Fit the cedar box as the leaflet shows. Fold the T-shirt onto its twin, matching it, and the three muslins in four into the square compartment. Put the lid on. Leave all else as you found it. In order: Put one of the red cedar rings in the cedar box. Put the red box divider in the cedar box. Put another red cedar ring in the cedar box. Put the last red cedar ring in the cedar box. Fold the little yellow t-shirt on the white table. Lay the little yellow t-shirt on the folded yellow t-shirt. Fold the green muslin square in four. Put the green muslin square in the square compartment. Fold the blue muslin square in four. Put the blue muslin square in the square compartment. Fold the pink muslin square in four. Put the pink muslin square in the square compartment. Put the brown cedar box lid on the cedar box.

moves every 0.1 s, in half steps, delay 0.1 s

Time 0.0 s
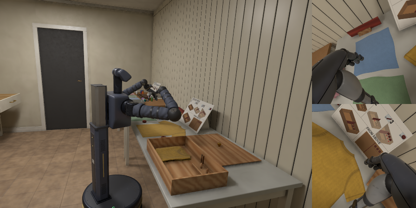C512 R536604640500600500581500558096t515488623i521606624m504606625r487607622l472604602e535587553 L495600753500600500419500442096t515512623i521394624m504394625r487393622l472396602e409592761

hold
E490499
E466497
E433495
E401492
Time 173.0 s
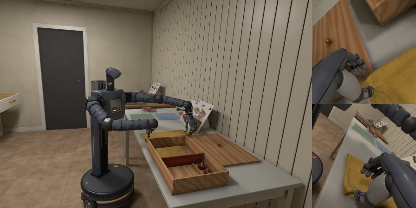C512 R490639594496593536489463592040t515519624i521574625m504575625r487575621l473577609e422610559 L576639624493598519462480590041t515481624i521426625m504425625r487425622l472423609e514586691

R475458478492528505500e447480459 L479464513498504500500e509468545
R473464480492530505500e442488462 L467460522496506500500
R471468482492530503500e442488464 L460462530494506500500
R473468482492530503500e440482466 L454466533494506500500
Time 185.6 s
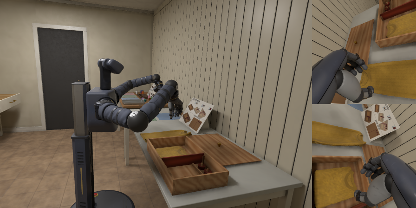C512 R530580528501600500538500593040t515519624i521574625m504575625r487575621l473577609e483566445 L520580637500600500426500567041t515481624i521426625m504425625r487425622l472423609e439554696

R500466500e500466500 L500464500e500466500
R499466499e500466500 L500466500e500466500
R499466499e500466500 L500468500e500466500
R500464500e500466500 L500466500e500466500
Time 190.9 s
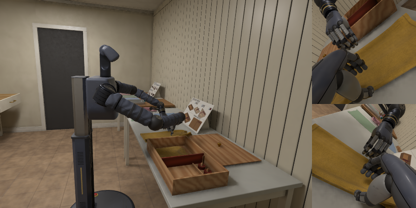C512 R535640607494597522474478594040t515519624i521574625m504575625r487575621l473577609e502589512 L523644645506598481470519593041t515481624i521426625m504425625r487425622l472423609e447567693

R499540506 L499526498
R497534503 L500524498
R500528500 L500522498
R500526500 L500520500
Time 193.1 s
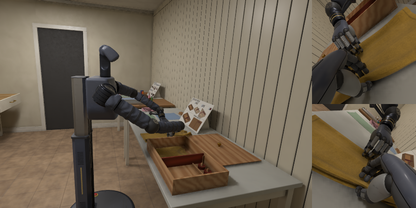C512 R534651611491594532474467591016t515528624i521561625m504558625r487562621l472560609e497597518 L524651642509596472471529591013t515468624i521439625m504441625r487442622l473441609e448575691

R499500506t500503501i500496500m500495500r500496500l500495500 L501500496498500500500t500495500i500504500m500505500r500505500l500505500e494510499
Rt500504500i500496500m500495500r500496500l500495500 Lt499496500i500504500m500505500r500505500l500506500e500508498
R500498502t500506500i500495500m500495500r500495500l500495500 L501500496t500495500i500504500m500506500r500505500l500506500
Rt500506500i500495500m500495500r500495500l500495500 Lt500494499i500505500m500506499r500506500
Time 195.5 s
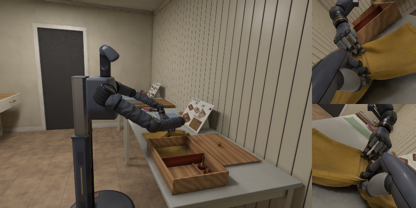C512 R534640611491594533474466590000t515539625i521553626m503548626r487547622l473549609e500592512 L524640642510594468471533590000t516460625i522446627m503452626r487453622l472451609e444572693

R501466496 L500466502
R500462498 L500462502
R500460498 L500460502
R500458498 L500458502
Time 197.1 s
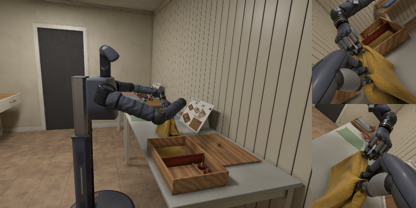C512 R534606610491594533474466590000t515539625i521553626m503549626r487547622l473549609e507578507 L524606642510594467473534590000t516460625i522446627m503452626r487453622l472451609e440561697

hold
R500500498
hold
hold
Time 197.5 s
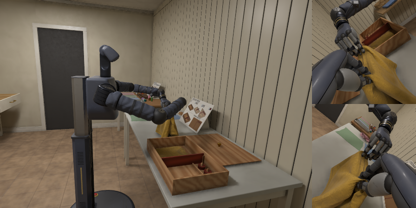C512 R534605610491594533474466590000t515539625i521553626m503549626r487547622l473549609e507578507 L524605642510594467473534590000t516460625i522446627m503452626r487453622l472451609e440560698

hold
hold
hold
hold
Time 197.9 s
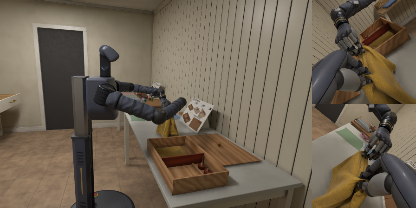C512 R534605610491594533474466590000t515539625i521553626m503549626r487547622l473549609e507578507 L524605642510594467473534590000t516460625i522446627m503452626r487453622l472451609e440560698

hold
hold
hold
hold
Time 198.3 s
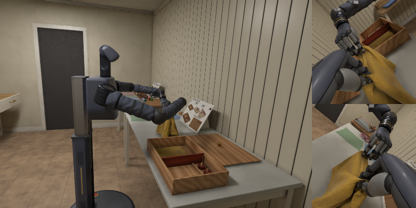C512 R534605610491594533474466590000t515539625i521553626m503549626r487547622l473549609e507578507 L524605642510594467473534590000t516460625i522446627m503452626r487453622l472451609e440560698

hold
hold
hold
hold
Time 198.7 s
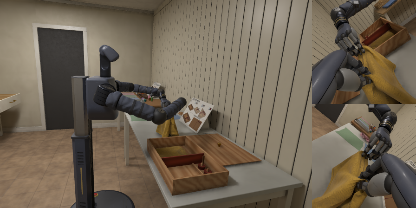C512 R534605610491594533474466590000t515539625i521553626m503549626r487547622l473549609e507578507 L524605642510594467473534590000t516460625i522446627m503452626r487453622l472451609e440560698

hold
R500488500 L500488502
R500474498 L500474502
R500460498 L500460500500498498500
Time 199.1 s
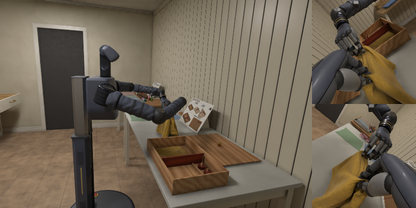C512 R534603610491594533474466590000t515539625i521553626m503549626r487547622l473549609e508576507 L524603643510594467473534590000t516460625i522446627m503452626r487453622l472451609e439560698

R500450498500502498500e510470494 L500450500
R500446498e510466494 L500446500500500498500
R500446498500500498500 L500446500500500498500
R500446498500500498500 L502446500
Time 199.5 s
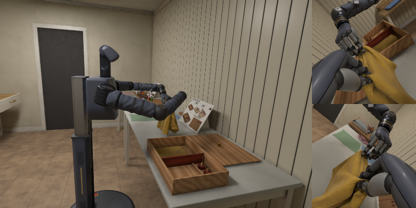C512 R534591610492594533474466590000t515539625i521553626m503549626r487547622l473549609e509570506 L524591642512594468473534590000t516460625i522446627m503452626r487453622l472451609e439557698

R500446498500502498500 L500446500500500498500e500478502
R503446497500502498500 L502446499
R503446495500500498500 L503446497502498499500
R506448491500500498500 L505448489502498499500
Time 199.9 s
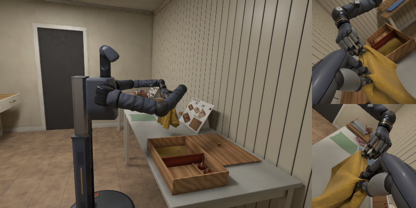C512 R535581610494594534474466590000t515539625i521553626m503549626r487547622l473549609e510566506 L525581642513594468473535590000t516460625i522446627m503452626r487453622l472451609e439553698

R510450484501502496500 L508450483501498496500
R515458471e503472480 L514456475
R519464461500500498500 L519464463500500498500
R523474454500500498500 L523474456502498499500
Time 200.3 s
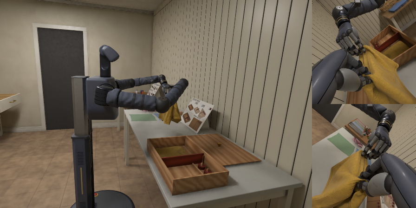C512 R537571605496594534474466590000t515539625i521553626m503549626r487547622l473549609e511560504 L527571638515594469473534590000t516460625i522446627m503452626r487453622l472451609e442550697

R526484451499502498500 L525484453503498497500
R526494451499502496500 L526494451
R524498448 L526498449
R527500447 L526500449500498498500e535490482
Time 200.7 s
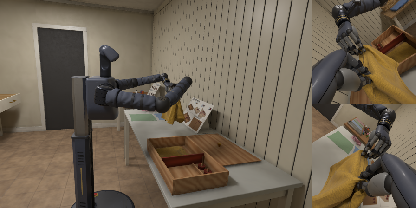C512 R543568593499594535474466591000t515539625i521553626m503549626r487547622l473549609e510559496 L534568626517594470473534590000t516460625i522446627m503452626r487453622l472451609e452549693

R526500449500500498500 L526500449503498497500
R524498448 L524500448
R527498447499502498500 L524502448500498498500
R526500449499502498500e496492474 L526502449500498498500
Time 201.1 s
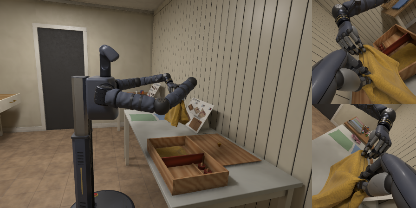C512 R549567583500594535474466590000t515539625i521553626m503549626r487547622l473549609e510559492 L539567616518594471472533590000t516460625i522446627m503452626r487453622l472451609e458547690

R526500449499500498500e495492476 L526502449500498498500
R526500449499500498500e496494481 L526502449503498497500
R526500449e494496480 L526500449
R524498448500500498500 L526498449
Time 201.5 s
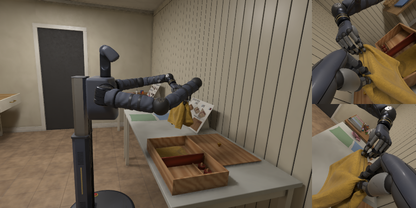C512 R555568571502594534474467591000t515539625i521553626m503549626r487547622l473549609e508558486 L545568603520594473472532590000t516460625i522446627m503452626r487453622l472451609e468546682

R525498446499502496500 L526502449500498498500e534488467
R526500449 L524502448501498496500
R526500449 L524500450
R526500449500500498500 L526500451502498499500
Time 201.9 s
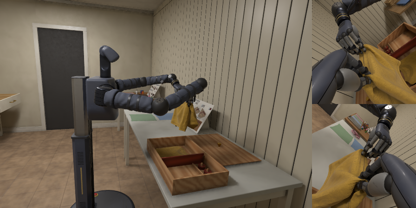C512 R561568559504594534474468591000t515539625i521553626m503549626r487547622l473549609e507557483 L551567591522594473472533590000t516460625i522446627m503451626r487453622l472451609e475544675

R526500449 L526502449502498499500
R526498449499502498500e498486491 L526502449
R524498448499502496500e498486489 L526502449500498498500
R524498448e499484494 L526502451503498497500
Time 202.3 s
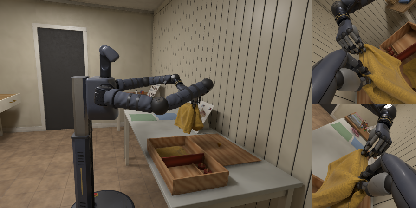C512 R567568549506594534474468591000t515539625i521553626m503549626r487547622l473549609e507556481 L557567581523594474471532590000t516460625i522446627m503451626r487453622l472451609e481543668

R526500449 L526502451
R526500449499500498500 L526500449500498498500
R524500450499502498500 L526502451500498498500
R519498461499502498500 L521502462
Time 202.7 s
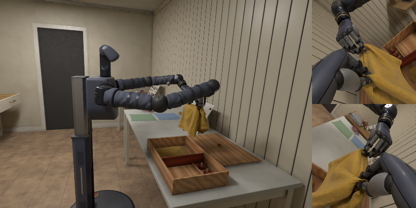C512 R572568538507594534474469591000t515539625i521553626m503549626r487547622l473549609e507553481 L562568570525594475471531590000t516460625i522446627m503451626r487453622l472451609e487541658

R513498472 L512502474500500498500
R505498487 L505500489
hold
R500500502
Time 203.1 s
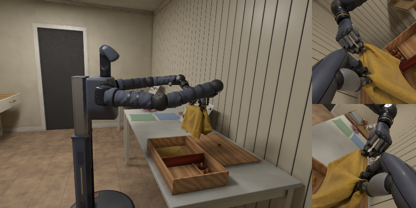C512 R575568533508594534474469591000t515539625i521553626m503549626r487547622l473549609e507551482 L565567565525594476471531590000t516460625i522446627m503451626r487453622l472451609e490541651

hold
hold
hold
hold
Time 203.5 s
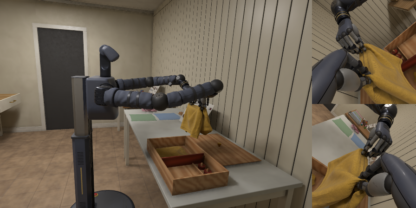C512 R575568533508594534474469591000t515539625i521553626m503549626r487547622l473549609e508551482 L565568565525594476471531590000t516460625i522446627m503451626r487453622l472451609e490541651

hold
hold
hold
hold
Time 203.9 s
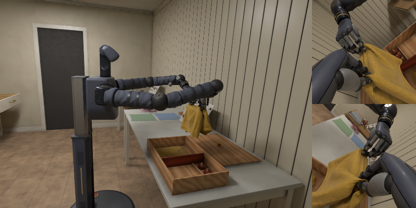C512 R575568533508594534474469592000t515539625i521553626m503549626r487547622l473549609e508551482 L565568565525594476471531590000t516460625i522446627m503451626r487453622l472451609e490542651

hold
hold
hold
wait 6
R497504497 L496506499e497492503
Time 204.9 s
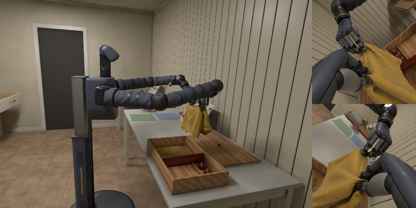C512 R575568533508594534474469592000t515539625i521553626m503549626r487547622l473549609e508551482 L565568565525594476471531590000t516460625i522446627m503451626r487453622l472451609e490542651

R493510496 L492512498502500500500e500494502
R487518495498498500500 L488516497
R485524494498498501500 L484522496501500502500
R482524496498498501500 L482524498501502502500
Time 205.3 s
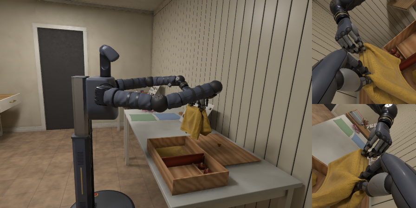C512 R573571532508594533473470592000t515539625i521553626m503549626r487547622l473549609e506554479 L563571564525594476471530591000t516460625i522446627m503451626r487453622l472451609e489542653

R482524496498498501500 L482524498501502502500
R485526494 L484526496501502502500
R485526494498500501500 L485526494501502502500
R487526495 L486526497501500502500
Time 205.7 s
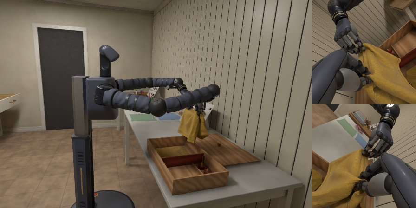C512 R569576531506595532473471592000t515539625i521553626m503549626r487547622l473549609e504559474 L560577563523595477472529592000t516460625i522446627m503451626r487453622l472451609e489544654

R489528495498498500500 L488526497
R491526496 L490526500502500500500
R492526498498500500500 L492526500e500500502
R494528499499500498500e493508486 L494526499502500500500
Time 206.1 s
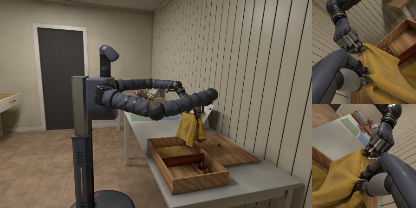C512 R567582531506595531472472592000t515539625i521553626m503549626r487547622l473549609e503562472 L557582563522595478472528592000t516460625i522446627m503451626r487453622l472451609e489545655

R497528497 L496526499
R499526498 L498528500502500499500
R498526500499500498500 L500528502
R500526500 L500526502502500499500
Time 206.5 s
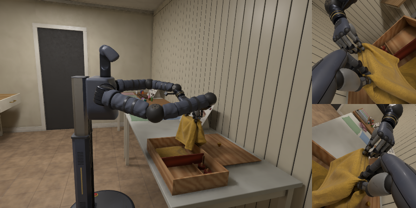C512 R567588531507595530472473592000t515539625i521553626m503549626r487547622l473549609e501564470 L557589562523595479472527592000t516460625i522446627m503451626r487453622l472451609e489548655

R499526498500502498500 L498526501
R495526497500502498500 L492524498502500499500
R489524495499502496500 L488522497503498497500
R483520494499500496500 L484518496503498497500
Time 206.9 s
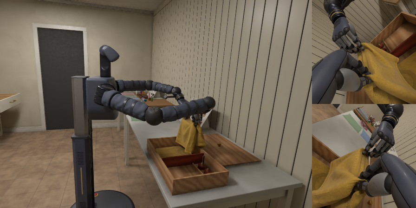C512 R566593530509595530472474592000t515539625i521553626m503549626r487547622l473549609e500567469 L556594562523595480472526593000t516460625i522446627m503451626r487453622l472451609e489549655

R479514493499500496500 L479514495503498497500
R477512493499502496500 L477512495503498497500
R475510492501502494500 L475510494503500497500
R475510492 L475510494503500497500e497478503
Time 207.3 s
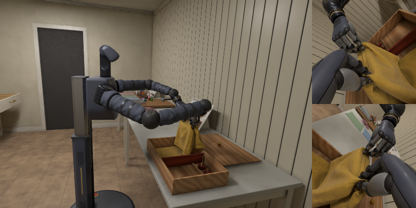C512 R562597529513595529472475593000t515539625i521553626m503549626r487547622l473549609e495571462 L552598561526595483472525593000t516460625i522446627m503451626r487453622l472451609e488547656

R475510492499502496500 L475508494503498497500
R475510492499502496500 L475508494503498497500
R475510492499500496500 L475510494503498497500
R475510492501500496500 L475512494503498497500
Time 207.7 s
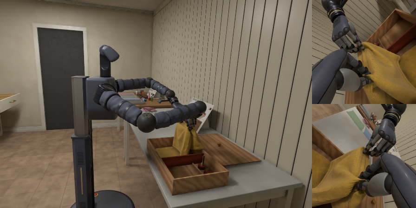C512 R557599528516594529472476593000t515539625i521553626m503549626r487547622l473549609e491572458 L547599560529594484472524593000t516460625i522446627m503451626r487453622l472451609e488543657

R475510492501502496500 L477510495503500497500
R475510492499502496500 L477512495503500497500
R475512492499500496500e477496474 L475512494503498497500e500492500
R477512493499500496500 L475512494503498497500e500496498
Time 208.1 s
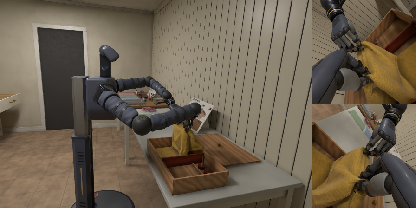C512 R551602526519594529472477593000t515539625i521553626m503549626r487547622l473549609e485573451 L541602558532594487472523593000t516460625i522446627m503451626r487453622l472451609e487541657

R477512493499502496500 L477512495503500497500
R477514493501502496500 L477514495502500499500
R477514493501500496500 L477514495502498499500
R477514493499500496500 L477514495505498497500
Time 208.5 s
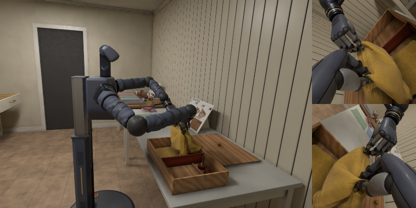C512 R547605525522593528472478593000t515539625i521553626m503549626r487547622l473549609e481573448 L537605557534593488472522593000t516460625i522446627m503451626r487453622l472451609e487543657

R477514493 L477514495
R477514493499502498500 L477514495502500499500
R477514493499502496500 L479514495503498497500
R479514493 L479516495503498497500
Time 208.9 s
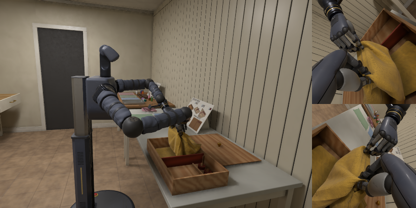C512 R542608524524593528471480594000t515539625i521553626m503549626r487547622l473549609e477573444 L532608555536593490472521594000t516460625i522446627m503451626r487453622l472451609e488547657

R479514491499500496500 L479514495
R483512494 L482510498502500499500
R489508495 L488508499
R495504497 L492504498
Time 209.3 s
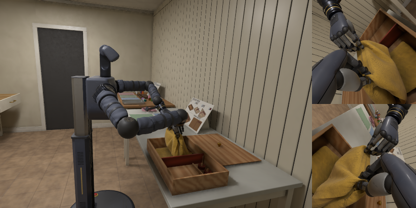C512 R538611523527592527471481594000t515539625i521553626m503549626r487547622l473549609e472573441 L528611554538592492472519594000t516460625i522446627m503451627r487453622l472451609e488552657

hold
hold
hold
hold
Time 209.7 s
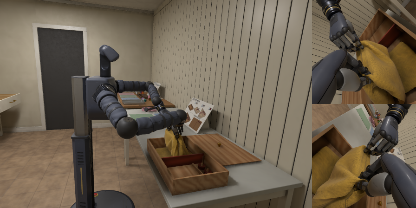C512 R537611522527592527471481594000t515539625i521553626m503549626r487547622l473549609e472573441 L527611554538592492472519594000t516460625i522446627m503451627r487453622l472451609e488553657

hold
R495502497 L494502501
R487504495500502498500 L486504499502498499500
R479506493499502498500 L479506495
R473506492499500498500 L475506494502500499500e501508496
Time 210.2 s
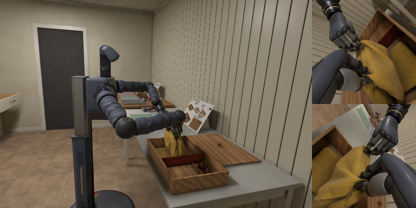C512 R535612522528592527472481594000t515539625i521553626m503549626r487547622l473549609e469572439 L525612553538592493471519594000t516460625i522446627m503451627r487453622l472451609e488554657

R472508489 L473508494e502508492
R474510490499500498500 L473512494e501512494
R475514492 L473514494502500500500
R477514493 L475512494
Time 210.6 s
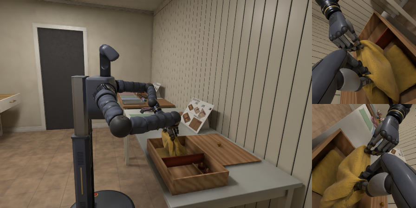C512 R529614520529592526471482594000t515539625i521553626m503549626r487547622l473549609e464570436 L519615552539592494472518594000t516460625i522446627m503451627r487453622l472451609e488557656

R477514493499500498500 L475514494502498499500
R477514493 L477516495504498499500
R479516493498502500500 L479516495
R481516493498502500500 L481516495502500500500
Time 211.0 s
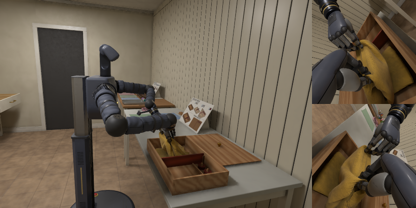C512 R524618519530592526471483594000t515539625i521553626m503549626r487547622l473549609e460568434 L514618550539592496471517594000t516460625i522446627m503451627r487453622l472451609e488561654

R481518492497500497500 L481518495502500500500
R481518493 L481518495504500501500
R481518493 L481518495
R483516494498500500500 L481516495502500499500
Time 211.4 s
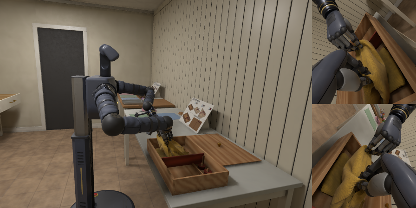C512 R521621518531592524471485594000t515539625i521553626m503549626r487547622l473549609e458567433 L511621549539592497471515595000t516460625i522446627m503451627r487453622l472451609e488563653

R487514495 L484512496
R491508496499502498500 L488510499
R495504497
hold
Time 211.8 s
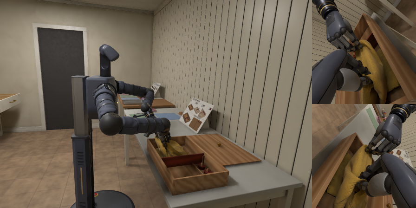C512 R518624517532592523471486595000t515539625i521553626m503549626r487547622l473549609e456566431 L508624549540592498472515595000t516460625i522446627m503451627r487453622l472451609e488567652

hold
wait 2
L500500502502498500500
R502496499 L500498502
R506488499500500502500 L505488503500500502500
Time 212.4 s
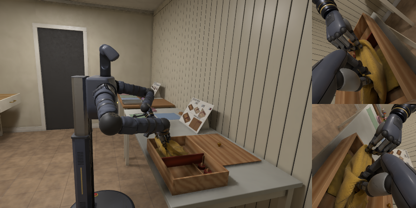C512 R518624517532592523471486595000t515539625i521553626m503549626r487547622l473549609e456566432 L508624549540592498471514595000t516460625i522446627m503451627r487453622l472451609e488567651

R512476501501500504500 L511476505497500503500
R519462505501498506500 L519464508495500503500e503460515
R525452506501498506500 L524454510495500503500e502450517
R528448504503500507500 L526448510495502505500e498452518
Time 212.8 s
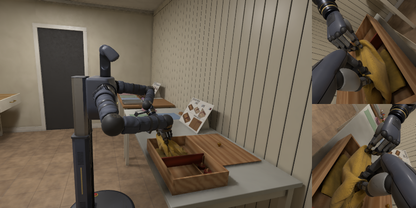C512 R522616518528593525471484594000t515539625i521553626m503549626r487547622l473549609e459568433 L512617550538592495471517594000t516460625i522446627m503451627r487453622l472451609e489560654

R528446504503500507500e524496510 L526448510495502505500
R527448506503500507500 L524450510495500505500
R527448506503500507500 L524448510495500505500
R527448506503498507500 L526448510495500505500
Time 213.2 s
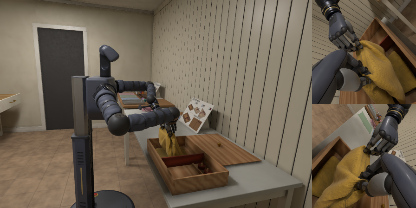C512 R527605519523593527471480594000t515539625i521553626m503549626r487547622l473549609e465568436 L517606551534593491472520594000t516460625i522446627m503451627r487453622l472451609e488550657

R526446504501498506500 L525446508495500505500
R521444505501500506500 L521446507495502505500
R516442504503500507500 L515444508495502505500
R510442502501498506500 L509442506495500505500
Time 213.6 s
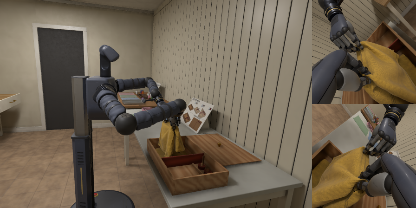C512 R532593521518594529472477593000t515539625i521553626m503549626r487547622l473549609e472568439 L522594553531594486472523593000t516460625i522446627m503451627r487453622l472451609e486541660

R506442499501498506500 L505442503497500505500
R504440499501500506500 L504442501497502503500e489454504
R502440500501500504500 L502442500497502503500
R500442498501500504500e519476508 L500442502497500505500
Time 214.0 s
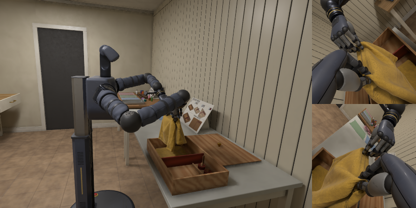C512 R533581521514595529472475593000t515539625i521553626m503549626r487547622l473549609e476565442 L523582553528595484472524593000t516460625i522446627m503451627r487453622l472451609e484532660

R498442501501498506500 L497442503497500505500
R492444508501500506500 L496444507497502505500
R488452518501502504500 L494450517497504503500
R475470535501504504500 L484466533497506503500
